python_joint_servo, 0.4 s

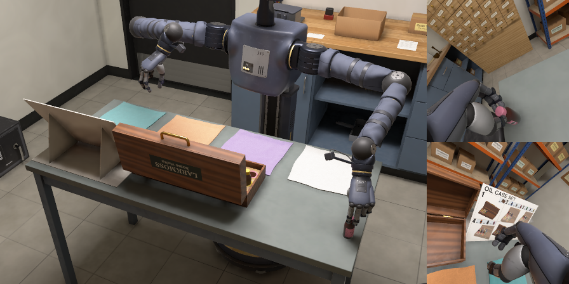R joints 100 62 -79 132 -110 104 -92, 450 -256 1082, 0 0 -100, 91 -42 0, 30, tips 15 24 125, 24 70 126, 6 70 126, -10 40 66, -22 39 59. L joints 94 87 -112 90 66 -42 41, 502 592 881, -1 0 -100, -91 -41 0, 12, tips 15 -33 124, 24 -61 125, 6 -59 125, -10 -40 58, -21 -40 53. Torso joints 674. Base. Camera 1613 859 1885, -67 -49 -56, -58 82 -1
right.servo_j([1.749, 1.083, -1.372, 2.300, -1.925, 1.808, -1.600])
right.gripper.move(0.030)
right.move_thumb(0.015, 0.024, 0.125)
right.move_index(0.024, 0.070, 0.126)
right.move_middle(0.006, 0.070, 0.126)
right.move_ring(-0.010, 0.040, 0.066)
right.move_little(-0.022, 0.039, 0.059)
left.servo_j([1.644, 1.520, -1.948, 1.563, 1.151, -0.726, 0.710])
left.gripper.move(0.012)
left.move_thumb(0.015, -0.033, 0.124)
left.move_index(0.024, -0.061, 0.125)
left.move_middle(0.006, -0.059, 0.125)
left.move_ring(-0.010, -0.040, 0.058)
left.move_little(-0.021, -0.040, 0.053)
torso.move(0.674)
base.move(0.000, 0.000, 0.000)

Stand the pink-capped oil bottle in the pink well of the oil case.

right.servo_j([1.749, 1.084, -1.372, 2.301, -1.925, 1.807, -1.600])
left.servo_j([1.664, 1.534, -1.920, 1.579, 1.166, -0.771, 0.684])
left.gripper.move(0.000)
left.move_thumb(0.017, -0.050, 0.118)
left.move_index(0.023, -0.052, 0.123)
left.move_middle(0.006, -0.051, 0.122)
left.move_ring(-0.010, -0.042, 0.056)
left.move_little(-0.021, -0.041, 0.051)
